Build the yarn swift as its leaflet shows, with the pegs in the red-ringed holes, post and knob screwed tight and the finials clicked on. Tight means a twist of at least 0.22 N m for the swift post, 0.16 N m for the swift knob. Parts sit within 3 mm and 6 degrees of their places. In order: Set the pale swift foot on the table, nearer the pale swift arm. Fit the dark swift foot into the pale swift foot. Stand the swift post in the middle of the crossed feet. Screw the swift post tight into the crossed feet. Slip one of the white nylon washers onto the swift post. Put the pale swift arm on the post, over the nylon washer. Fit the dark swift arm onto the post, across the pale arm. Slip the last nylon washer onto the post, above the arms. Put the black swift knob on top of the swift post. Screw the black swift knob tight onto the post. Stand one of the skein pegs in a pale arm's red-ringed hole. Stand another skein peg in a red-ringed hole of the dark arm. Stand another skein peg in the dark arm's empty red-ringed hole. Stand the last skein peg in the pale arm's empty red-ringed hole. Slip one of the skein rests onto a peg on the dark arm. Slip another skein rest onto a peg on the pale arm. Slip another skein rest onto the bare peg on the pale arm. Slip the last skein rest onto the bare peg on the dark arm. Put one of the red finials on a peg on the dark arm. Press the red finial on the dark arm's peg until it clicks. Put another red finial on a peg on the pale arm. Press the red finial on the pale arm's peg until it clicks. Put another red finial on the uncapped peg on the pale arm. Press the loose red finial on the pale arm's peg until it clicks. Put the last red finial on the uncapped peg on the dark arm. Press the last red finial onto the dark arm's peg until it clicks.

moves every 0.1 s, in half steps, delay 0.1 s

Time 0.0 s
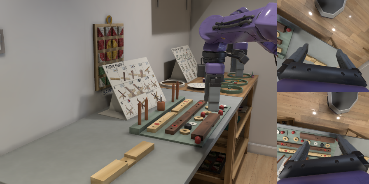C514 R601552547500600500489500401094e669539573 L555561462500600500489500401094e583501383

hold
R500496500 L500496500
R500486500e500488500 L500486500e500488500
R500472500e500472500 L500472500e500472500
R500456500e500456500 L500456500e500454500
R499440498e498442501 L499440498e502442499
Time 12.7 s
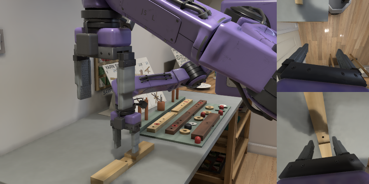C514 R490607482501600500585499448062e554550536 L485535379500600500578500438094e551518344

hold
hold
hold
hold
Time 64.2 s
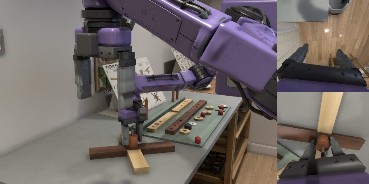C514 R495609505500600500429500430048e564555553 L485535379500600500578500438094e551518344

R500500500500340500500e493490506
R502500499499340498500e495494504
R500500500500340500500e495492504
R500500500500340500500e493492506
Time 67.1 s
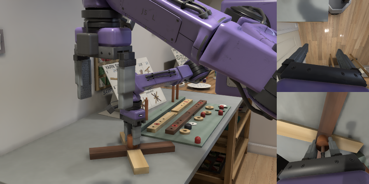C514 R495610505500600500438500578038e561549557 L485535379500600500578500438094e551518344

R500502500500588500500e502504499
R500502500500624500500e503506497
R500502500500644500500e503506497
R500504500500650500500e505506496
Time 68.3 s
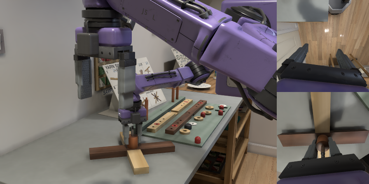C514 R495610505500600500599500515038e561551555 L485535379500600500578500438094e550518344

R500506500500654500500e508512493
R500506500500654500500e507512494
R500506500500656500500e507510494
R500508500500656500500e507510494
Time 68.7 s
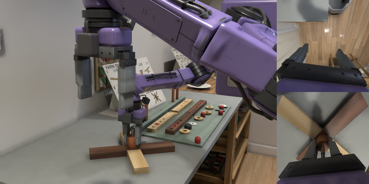C514 R495610505500600500580500440038e562552554 L485535379500600500578500438094e551518344

R500508500500656500500e506510492
R500508500500656500500e508512491
R500508500500656500500e508512491
R500508500500656500500e508512491
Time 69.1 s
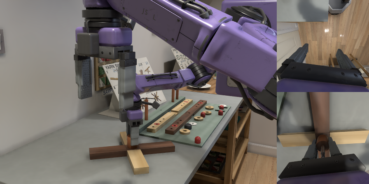C514 R495610505500600500513500401038e563554554 L485535379500600500578500438094e551518344

R500508500500656500500e508512491
R500508500500656500500e507512490
R500508500500648500500e507514490
R500508500500610500500
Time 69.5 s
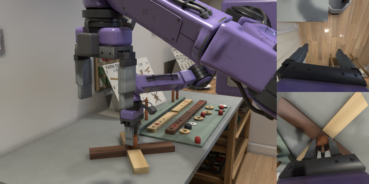C514 R495610505500600500439500421038e564555552 L485535379500600500578500438094e551518344

R500508500500568500500
hold
hold
hold
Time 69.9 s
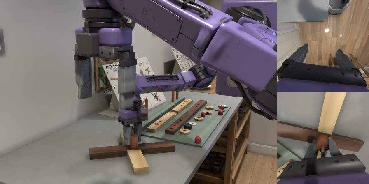C514 R495610505500600500419500441038e564556552 L485535379500600500578500438094e551518344

hold
hold
R501508502500520500500
R501508502500536500500e503506495
R501508502500536500500
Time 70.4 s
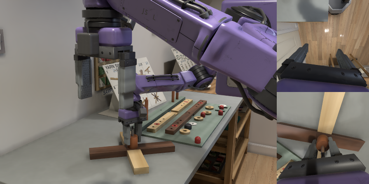C514 R495610505500600500416500445038e564556552 L485535379500600500578500438094e550518344

hold
hold
hold
hold
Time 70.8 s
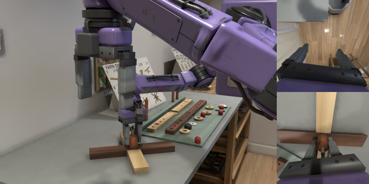C514 R495610505500600500410500456038e565556552 L485535379500600500578500438094e551518344

hold
R500508500500522500500
R500508500500538500500
R500508500500538500500
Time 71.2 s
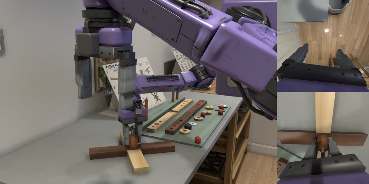C514 R495610505500600500407500462038e565556552 L485535379500600500578500438094e551518344

Re503506495
hold
hold
hold
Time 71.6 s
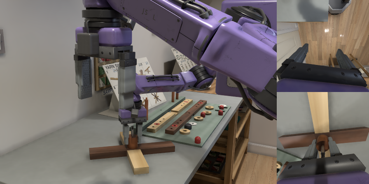C514 R495610505500600500404500472038e565556551 L485535379500600500578500438094e550518344

hold
R501504502499504498516
hold
R501502502
R500498500
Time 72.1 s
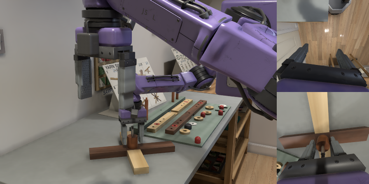C514 R495610505500600500404500473054e565557551 L485535379500600500578500438094e550518344

hold
hold
hold
hold
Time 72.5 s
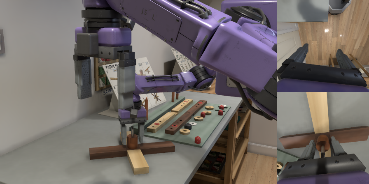C514 R495610505501600500404500473054e565557551 L485535379500600500578500438094e550518344

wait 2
R500482500
R502458501
R509420510e495482524
R519392524500498500500e498474542
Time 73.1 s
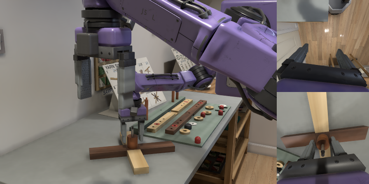C514 R495607505500600500404500473054e564556552 L485535379500600500578500438094e550518344

R541386548e515472566
R561398574500496500500e532460597
R585434598500496500500e561458618
R598466615502494499500e587466620
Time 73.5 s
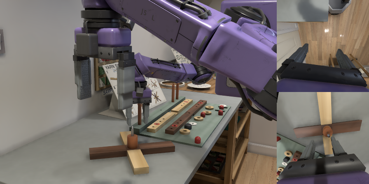C514 R502590513499600499404499472054e568551564 L485535379500600500578500438094e550518344

R606492621501494498500e612476611
R609504624501494498500e629482598
R611510624499494498500e642480586
R612512626499494498500e648470578
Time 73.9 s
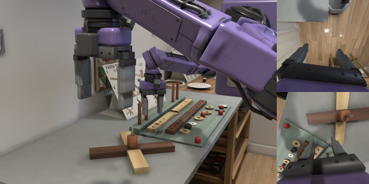C514 R516589529499600500405499470054e580548577 L485535380500600500578500438094e550518344

R612514626501494498500e648444578
R612514626501494498500e647416574
R610512626501494498500e642394565
R610512626501494498500
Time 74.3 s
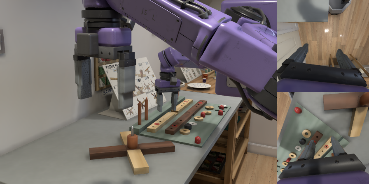C514 R532591547499600500406499467054e602542588 L485535380500600500578500438094e550518344

R610512626499494498500
R610512626500494500494
R610512626500494500500
R607512625500494500500
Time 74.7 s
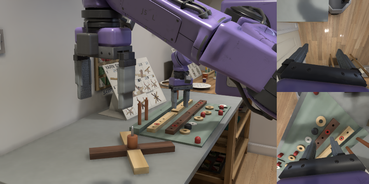C514 R551593568500600499407500464048e628519595 L485535380500600500578500438094e551518344

R607512625502494499500
R607512625502494499500
R610510626500494500500
R610510626500494500500
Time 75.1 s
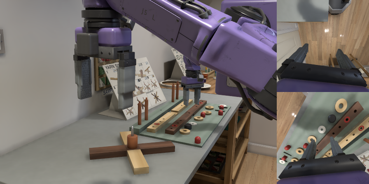C514 R565595583500600500408500461048e638505593 L485535379500600500578500438094e551518344

R610510626500494500500
R609512624500494500500
R609514624500494500500e528450473
R608514627502494499500
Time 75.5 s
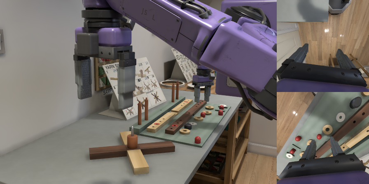C514 R581597602500600499409499458048e646492588 L485535379500600500578500438094e551518344

R608516627502494499500
R609516624502494499500
R609518624502494499500
R609520622502494499500
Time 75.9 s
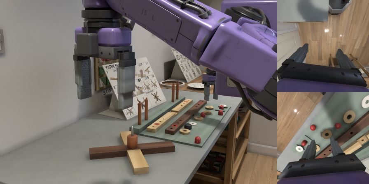C514 R599600622500600499410499455048e649489585 L485535379500600500578500438094e550518344

R607524623502494499500
R603528618500494500500
R587530598
R566528575
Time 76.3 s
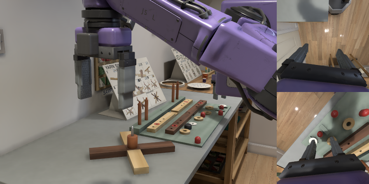C514 R613603638500600499412499453048e649492586 L485535379500600500578500438094e550518344

R540520545502498499500
R519512524
hold
hold
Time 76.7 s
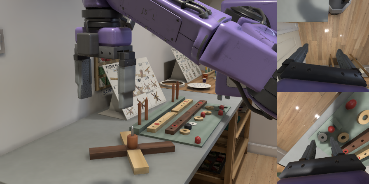C514 R620606645500600500412499452048e647497588 L485535380500600500578500438094e550518344

hold
hold
R500520500
R500538500
R500556500
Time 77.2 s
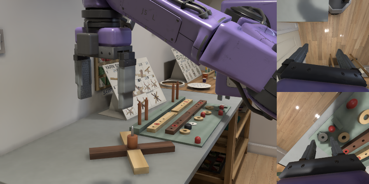C514 R620607645500600500412500452048e647498588 L485535379500600500578500438094e550518344

R499560502
R498546501
R498528501
hold
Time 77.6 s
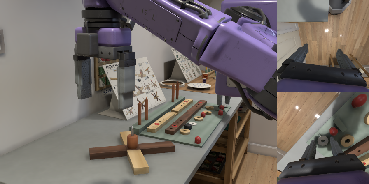C514 R620615645500600500412500452048e644502590 L485535380500600500578500438094e550518344

R499504498500500500460
R500500500500500500460
R500500500500500500460
R500500500500500500490
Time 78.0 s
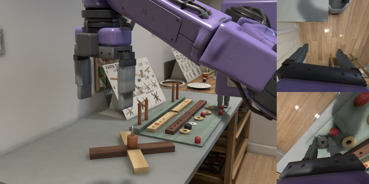C514 R620616645500600500412500452037e644503590 L485535379500600500578500438094e550518344

R500500500500500500490
R500500500500500500490
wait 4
R499482498
R493464492500498500500
R472448467500496500500e519454486
R449444438499494498500
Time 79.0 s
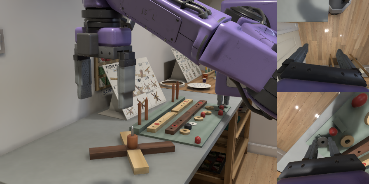C514 R619613645500600500412500452037e645502590 L485535380500600500578500438094e550518344

R424450410500490500500
R409458395500488500500
R402466387500488500500
R399472384498488501500
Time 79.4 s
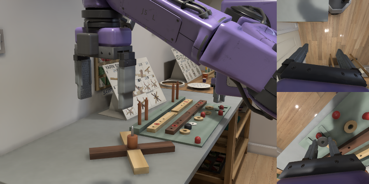C514 R607605631500600500415500447037e648493586 L485535379500600500578500438094e551518344

R399474382498488501500
R399476382498488501500
R399476382500488500500
R399476382500488500500e483510513
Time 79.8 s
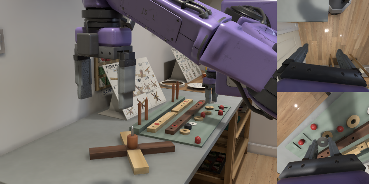C514 R593602616500600500418500443037e648491586 L485535380500600500578500438094e551518344

R399476382500486500500
R401476381498486501500
R399476382498486501500
R399476382500488500500
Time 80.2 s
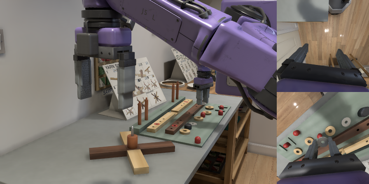C514 R578599598500600500422500437037e646494588 L485535379500600500578500438094e551518344

R399478382500488500500
R399480382500488500500
R399482382500488500500
R399484382501488502500e416608520
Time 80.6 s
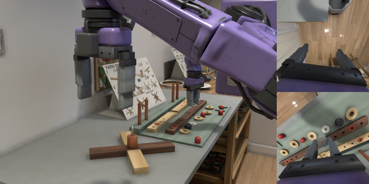C514 R563596581501600500426500433037e639504592 L485535379500600500578500438094e551518344

R399484382501488502500e401616512
R398486380501488502500e390618503
R398486380500488500500e375612493
R396488380500486500500e363602482
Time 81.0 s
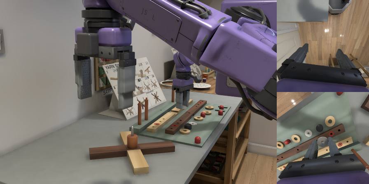C514 R546593561501600500431500428037e621524595 L485535380500600500578500438094e550518344

R396488380500486500500e356588471
R396490380501486502500e355574461
R398490380501488502500e354560451
R400490379499488502500e356548442
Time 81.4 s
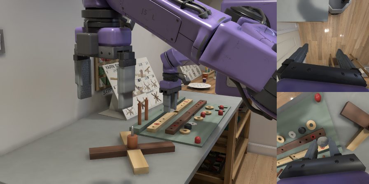C514 R532592546501600500435501424037e605534592 L485535380500600500578500438094e550518344

R398490380501488502500e360538433
R398490380499486502500e364528425
R398490380501486502500e367520416
R400492379500486500500e375512407
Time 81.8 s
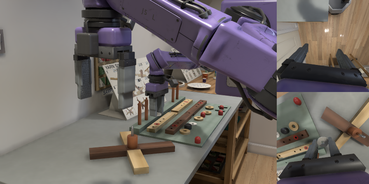C514 R517591529501600500440500420037e584541584 L485535379500600500578500438094e551518344

R401496381501488502500e384506401
R404502386498488501500e396504395
R420510405499490502500e423506408
R439516428e447508426
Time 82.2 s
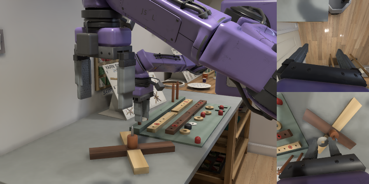C514 R502590511501600500446501416037e565542570 L485535379500600500578500438094e550518344

R462516457499496502500
R481510478
hold
hold
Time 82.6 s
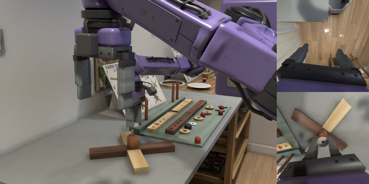C514 R496592504501600500448500415037e558543560 L485535379500600500578500438094e551518344

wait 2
R497508503
R493516506
R493526506
R495528506
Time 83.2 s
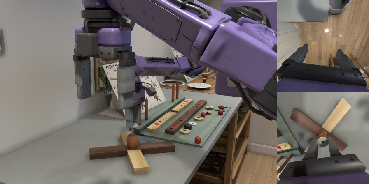C514 R495593504500600500448500415037e558544560 L485535379500600500578500438094e551518344

R499524502
hold
hold
hold
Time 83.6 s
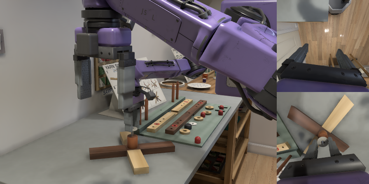C514 R495597505500600500448500415037e559545559 L485535379500600500578500438094e550518344

hold
R500512500e505510494
R500524500e508516491
R500536500e509520489
R500538500
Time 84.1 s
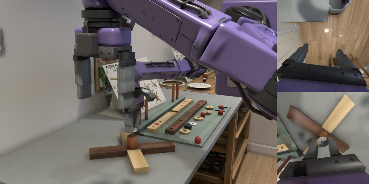C514 R495599505500600500448500415037e559546558 L485535379500600500578500438094e550518344

R500530500
hold
hold
hold
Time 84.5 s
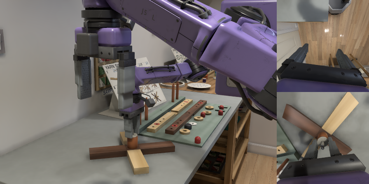C514 R495603505500600500448500415037e560548558 L485535379500600500578500438094e550518344

hold
R502502499500500500511
hold
R500502500
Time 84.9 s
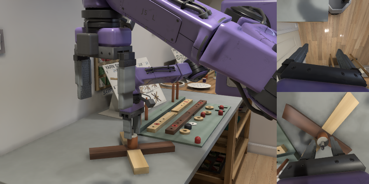C514 R495603505500600500448500415048e560548558 L485535379500600500578500438094e551518344

hold
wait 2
R501482502
R504462505500498500500e497488511
R511432522500490500500e501476531
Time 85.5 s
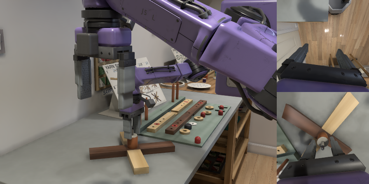C514 R495602505500600500448500415048e560547558 L485535379500600500578500438094e551518344

R521416544500480500500e511470551
R533426576500468500500e531472570
R545450597502458499500e553482580
R552478614502452499500e572492581
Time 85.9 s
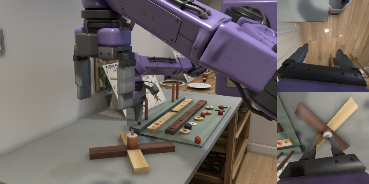C514 R498592511500600500457499410048e561544564 L485535379500600500578500438094e550518344

R556498619502448499500e583500578
R557508623501446498500e592502571
R559514622501446498500e594500566
R559514622499446498500e597496561
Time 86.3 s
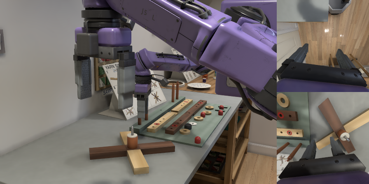C514 R507591531500600500485500401048e576544578 L485535379500600500578500438094e550518344

R559516622500446500500e598492557
R557516623500446500500e598488551
R557514623502446499500e596484545
R557514623502448499500e593478540
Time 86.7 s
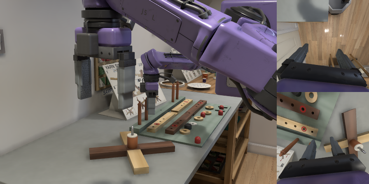C514 R516593549500600500512500401048e591542586 L485535380500600500578500438094e550518344

R556514621502448499500e590472536
R556514621502448499500e586456537
R557514623502446499500
R557516623500446500500
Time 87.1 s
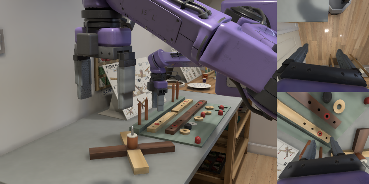C514 R523595564500600500535500406048e601539590 L485535379500600500578500438094e550518344

R557518623500446500500e572442527
R556520621500446500500
R556520621500446500500
R556524621500446500500
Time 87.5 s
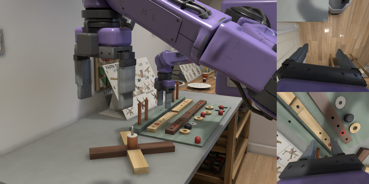C514 R531598582500600500559500420048e612531594 L485535379500600500578500438094e550518344

R556526621500446500500
R556530621502448499500
R555530617502450499500
R548528601502456499500
